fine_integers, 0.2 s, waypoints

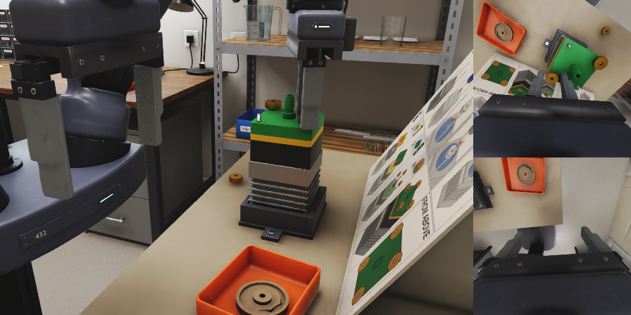R 450 -190 176, 0 0 -100, 9 -100 0, 110. L 544 47 163, 0 0 -100, -44 90 0, 31. Camera 691 -430 301, -42 83 -37, 89 46 0
45021,-18959,17640,-31369,-1449,77,10970,54403,4668,16272,7150,-30584,-2,3127

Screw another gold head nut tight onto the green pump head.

44991,-18971,17658,-31378,-1457,55,10970,54413,4644,16294,14173,-28022,-15,3127
